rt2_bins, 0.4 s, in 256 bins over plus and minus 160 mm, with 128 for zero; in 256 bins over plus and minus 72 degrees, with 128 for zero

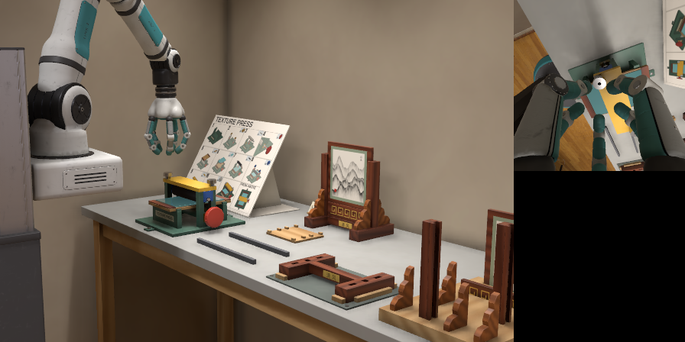R 454 252 207, 0 0 -100, 33 -94 0, 44, tips 0 -30 146, 28 -9 146, 18 24 146, -18 24 146, -29 -10 146. Base. Camera -465 -1582 494, 55 82 -17, 83 -56 0

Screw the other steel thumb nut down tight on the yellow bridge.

0 128 128 157 128 128 128 185 128 128 128 128 128 128 128 128 128 128 128 128 128 128 128 128 128 128
